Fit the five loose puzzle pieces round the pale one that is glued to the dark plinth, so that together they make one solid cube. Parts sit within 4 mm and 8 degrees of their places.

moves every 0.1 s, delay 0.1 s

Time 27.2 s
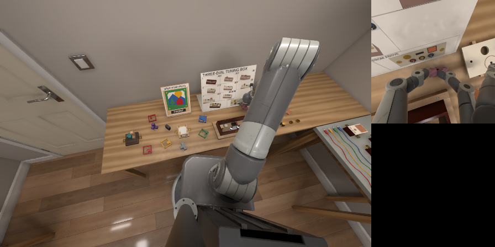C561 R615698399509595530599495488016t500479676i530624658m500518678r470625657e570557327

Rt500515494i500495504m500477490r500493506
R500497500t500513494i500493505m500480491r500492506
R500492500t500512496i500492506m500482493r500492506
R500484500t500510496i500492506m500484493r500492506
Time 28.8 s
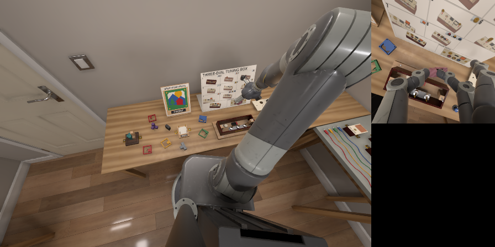C561 R588666384487595528581494558014t500480676i530596676m500517678r470595676e562534300

R446501487499463501500
R446500488500464501500t500505498i500501499m500492497r500501499
R446500488500464501500r500502499
R447501487499464501500i500502499
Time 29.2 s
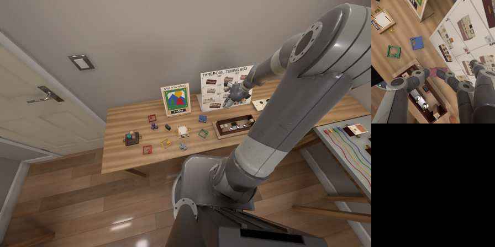C561 R564666378474595517538494592014t500480676i530595676m500517678r470595676e560533298

R447501488499464501500
R446500488499464501500
R445500488499464501500
R446500488499464500500t500506498i500498501m500491497r500499500
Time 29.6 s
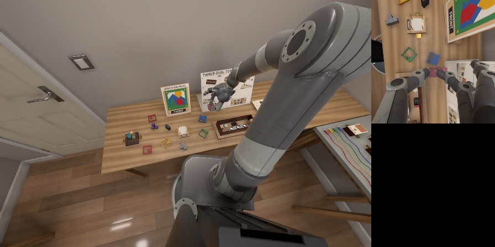C561 R540667372469595500483495598014t500480676i530597675m500517678r470597675e556533300

R446500488500464500500
R446500488500465501500
R446500487499465501500r500499501
R446500487499465500500
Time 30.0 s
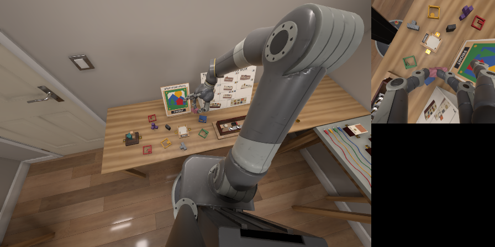C561 R519667367473595485438495578014t500480676i530596676m500517678r470596676e551535306

R445500488500464500500
R445500487500465500500
R446500487500465501500
R445500487500465501500
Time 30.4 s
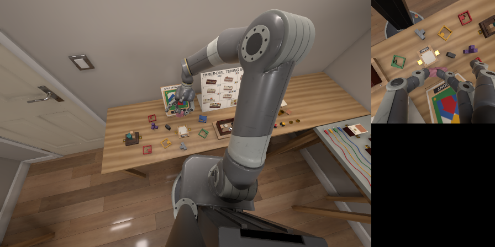C561 R492667361488595471404496527014t500480676i530595676m500517678r470595677e542540315

R445500487500465500500
R445500486500465500500
R445500486500465500500
R445500486501465501500
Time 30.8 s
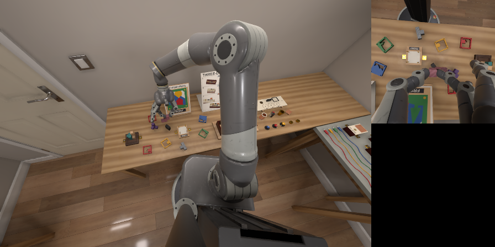C561 R467667355504595468404495472014t500480676i530595676m500517678r470595677e528548323

R445500486501464501500
R445500485500464500500
R445500485500465500500
R447501485501466500500
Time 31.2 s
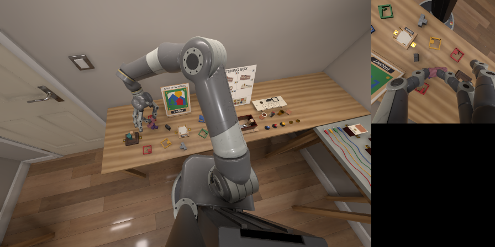C561 R446666350518595474429495430014t500480676i530595676m500517678r470595677e508557326

R449500485501466501500
R452500486501468501500
R455502488501472500500
R459505489500476500500
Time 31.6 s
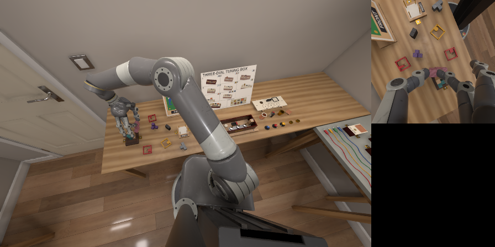C561 R420667343529595489480495402014t500480676i530595676m500517678r470595677e488567322

R460508489500480501500
R464514490501484501500
R470520492501488500500
R478524494501493501500
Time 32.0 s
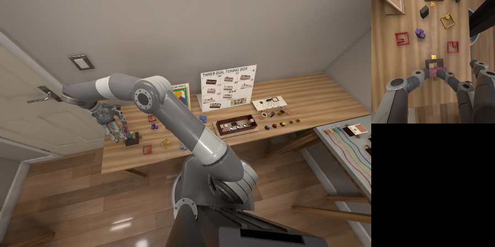C561 R402671338532595498512494401014t500480676i530595676m500517678r470595677e472579315

R487525497501496501500
R495520499
R498513500
R500507500
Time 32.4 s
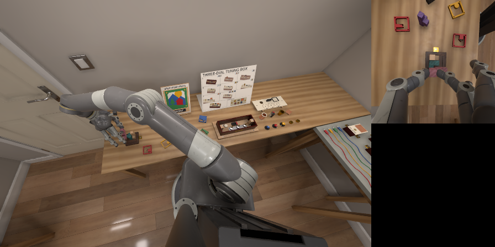C561 R396680336532595501519495402014t500480676i530595676m500517678r470595677e466588312

hold
hold
hold
hold
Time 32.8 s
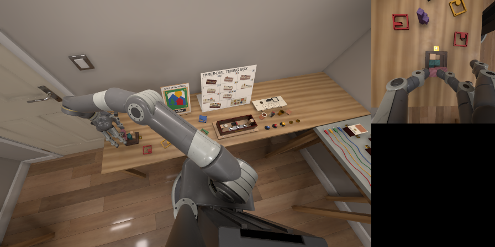C561 R395683337531595502519495402014t500480676i530595676m500517678r470595677e466589312

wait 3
R501502500499500500500
R502504500
R502507500
R501509500500500499500
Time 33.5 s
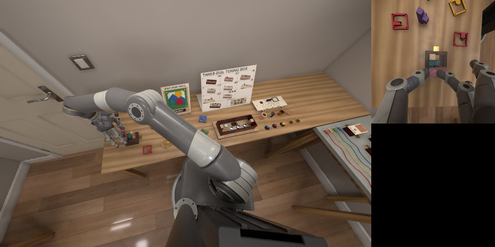C561 R396683337531595501519494402014t500480676i530595676m500517678r470595677e466589313

R500512500
R500514499
R501513499
R502511500
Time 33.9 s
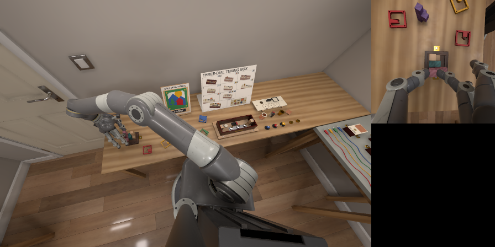C561 R396688336532595501519494402014t500480676i530595676m500517678r470595677e465592313

R502508501
R501506501
R500505501
R500504500
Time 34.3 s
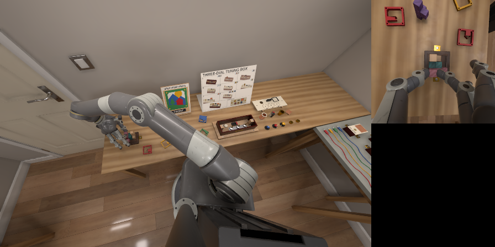C561 R397693337532595501519494402014t500480676i530595676m500517678r470595677e465594313

R500502500
R500501500
R500501500
R500502500
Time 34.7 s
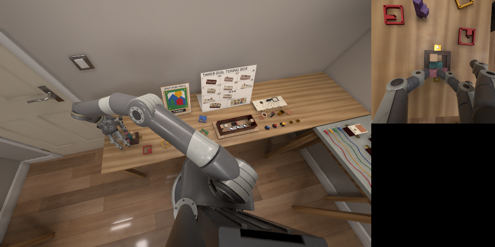C561 R396694337532595501519494402014t500480676i530595676m500517678r470595677e464595313

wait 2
Rt500504499m500493498
Rt500501499m500498499
Rt500499500m500501500
Rt500498500m500502500
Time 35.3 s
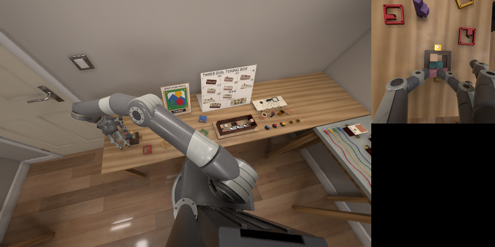C561 R396695337532595501519494402015t500479676i530595676m500518678r470595677e464595313

Rt500497500m500503500
Rt500496500m500504500
R501496500t500490500i500514492m500511500r500515492
R501490500i500517491r500522487
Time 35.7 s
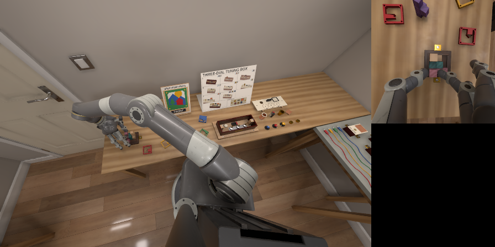C561 R396695337532595501519494402023t500476676i530596676m500522678r470595676e464595313

R502485501500501500500i500517490r500522486
R504483503500504500500i500516489m500502500r500514490
R508486505500510499500i500512490r500509492
R511489506500515499500i500509493r500505495e507497510
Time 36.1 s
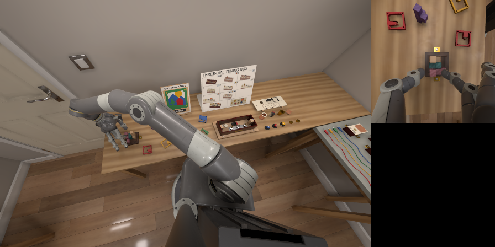C561 R398688338532595499514494401038t500468676i530618663m500530678r470620661e466592314

R514492507500520499500r500504496
R517494510499524498500
R519495511499527498500i500504496
R520497511500529498500
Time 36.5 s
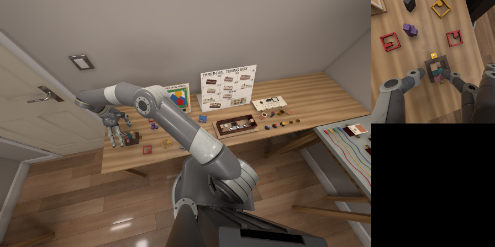C561 R404685341532594488481494402039t500468676i530622659m500530678r470624657e470589319

R522497511499529498500
R522497511499529499500i500504496
R522499511499530499500
R522499512498530499500
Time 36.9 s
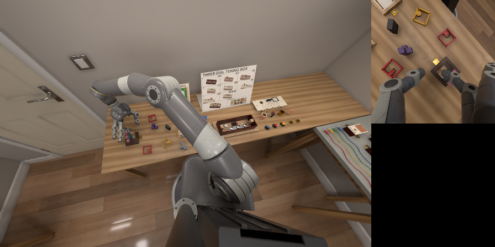C561 R414684345526593474440495421039t500468676i530621660m500530678r470624657e480586326

R522499512498530499500
R522500511498529499500
R523500511498529499500
R523501511498529499500e534489514
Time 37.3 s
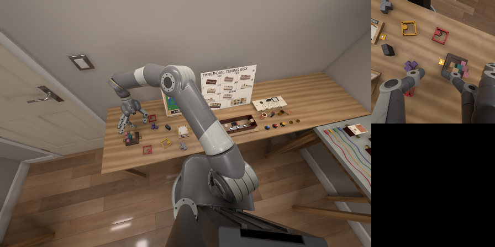C561 R422684350515592464413495451039t500468676i530621660m500530678r470624657e492580333

R522502511499529499500
R520502509499527500500
R518502508498524500500
R516503507498521500500
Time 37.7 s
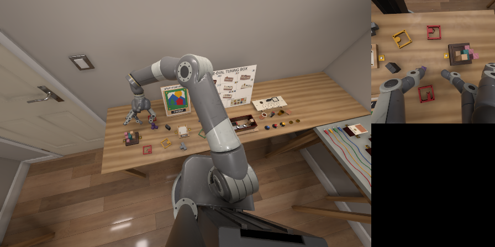C561 R432685355497591459400496498039t500468676i530621660m500530678r470624657e507575338

R514504507499518500500
R513505505499515501500
R511507505500511501500
R509510505500507500500
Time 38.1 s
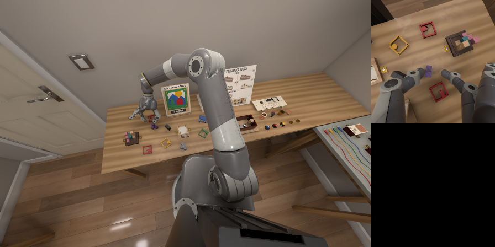C561 R437687357487590460403496523039t500468676i530621660m500530678r470624657e516571339

R506510503500504500500
R503508501500501500500
hold
hold
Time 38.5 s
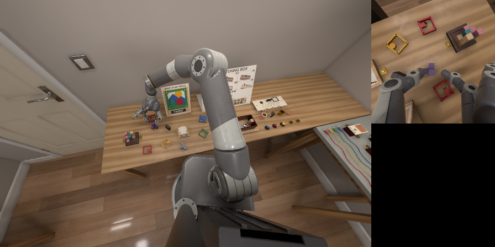C561 R440691358484590460405496529039t500468676i530621660m500530678r470624657e518572340

hold
R500500500
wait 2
R501504500
R501508500
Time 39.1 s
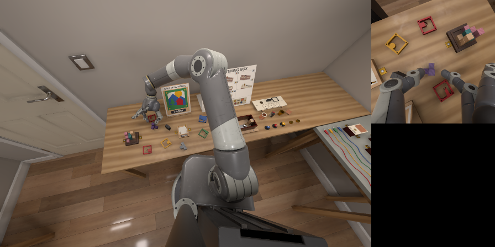C561 R440691358484590461404496529039t500468676i530621660m500530678r470624657e518572340

R501512500
R501514500
R501512499
R500508499
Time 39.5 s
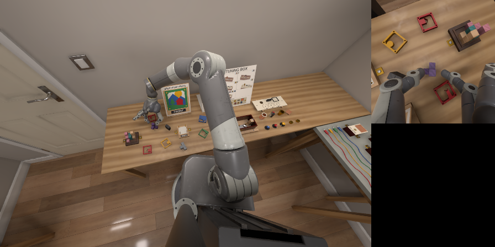C561 R440696358484590460404496529039t500468676i530621660m500530678r470624657e518575342

hold
hold
hold
Rt500504500i500503497m500495500
Rt500512500m500488500
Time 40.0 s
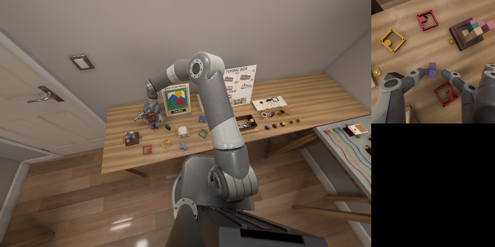C561 R440698358484590461404496529039t500468676i530621660m500530678r470624657e517576342

Rt500512500m500488500
Rt500502499m500497499
Rt500506498i500502498m500491497r500497503
Rt500502499i500504496m500497499r500501500
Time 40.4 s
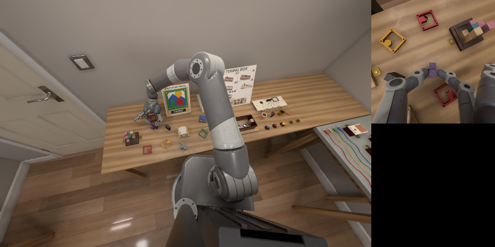C561 R440698358484590461404496529019t500477676i530620661m500519678r470624657e517576342

Rt500506499i500503497m500491498r500497503
Rt500509497i500499500m500486495r500493506
R501499500t500511496i500495504m500483493
R500495500i500494504r500492506
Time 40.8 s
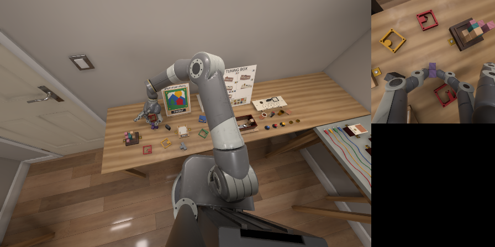C561 R440698358484590461404496529015t500479675i530619662m500517677r470623659e517576342

R500489500i500496503r500492506
R500482500500502500500i500498501m500485494r500492506
R500478499500506501500r500492505
R499478498501512502500i500501499r500492505
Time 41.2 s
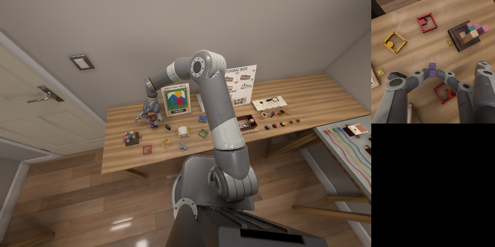C561 R440695358484590461405496530013t500479675i530608670m500516677r470613667e518573341

R498479497502518504500
R496480495503524506500i500503498r500494503
R494480493503529508500
R492481491503532509500r500496502
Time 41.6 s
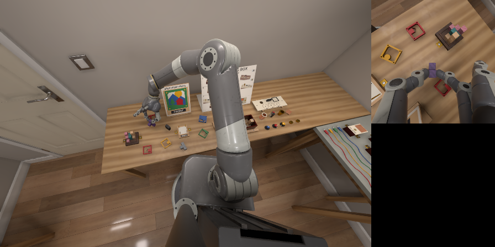C561 R439684357469590470417489554013t500479675i530604673m500516677r470603673e526561335

R490483490502534509500r500495502
R489486488501535509500
R488490487500535509500
R488493486499535508500r500498501
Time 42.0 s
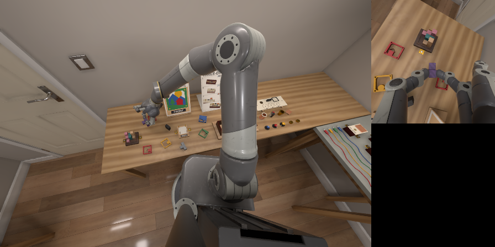C561 R434677354450586492450479584013t500479675i530604673m500516677r470598675e532548324

R487494486498535507500
R486496486498535506500
R486498485497535505500
R487498486497533504500
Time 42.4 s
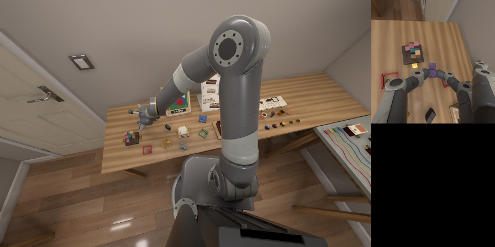C561 R428674348444580523511479597013t500479675i530604673m500516677r470595676e525541314

R488499487496530503500
R488499487496528503500
R487499488496526502500
R486500487495525501500
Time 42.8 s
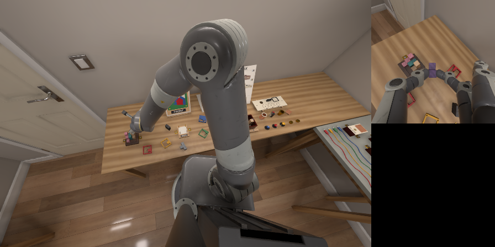C561 R423673343455579542555488582013t500479675i530604673m500516677r470595676e511538303

R486501486494524500500e477506492
R486502486493523499500e482511504
R486503487492522498500e482513508
R485504486491521497500e479515506
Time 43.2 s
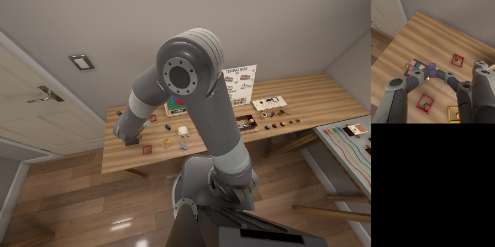C561 R419673338469582548580494560013t500479675i530604673m500516677r470595676e501541299

R484505485492520497500e477516504
R485507486493518497500
R488509488495515497500
R490513491497510498500
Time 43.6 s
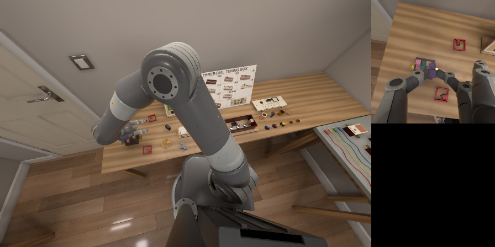C561 R412676331490589544596497529013t500479675i530604673m500516677r470595676e492547302

R492514493499505499500
R496512497500502500500
R500508499
R501503500
